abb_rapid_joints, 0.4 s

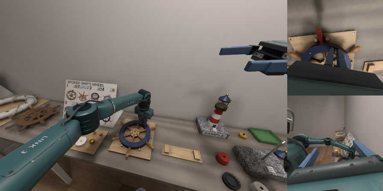R joints 48 46 14 108 -54 86 -26, 374 -246 485, 19 98 -7, 97 -18 13, 110. L joints 82 -5 -95 41 -92 81 13, 574 -16 48, 0 0 -100, -54 -84 0, 11. Torso joints 382. Base. Camera 120 -2 526, 86 -2 -51, -2 -100 0
T_ROB_R: MoveAbsJ [47.9,46.2,13.9,108.4,-54.3,86.1,-25.9], vmax, fine, tool0;
T_ROB_R: g_MoveTo 110.0;
T_ROB_L: MoveAbsJ [82.0,-4.7,-95.4,40.9,-91.5,80.9,13.4], vmax, fine, tool0;
T_ROB_L: g_MoveTo 11.5;
Set_torso [381.8];
Set_base [0.0,0.0,0.0];

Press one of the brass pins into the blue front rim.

T_ROB_R: MoveAbsJ [47.8,46.2,13.9,108.4,-54.3,86.1,-26.0], vmax, fine, tool0;
T_ROB_L: MoveAbsJ [81.9,-4.8,-95.4,40.6,-91.5,80.9,13.3], vmax, fine, tool0;
T_ROB_L: g_MoveTo 0.0;
Set_base [-0.2,0.2,0.0];
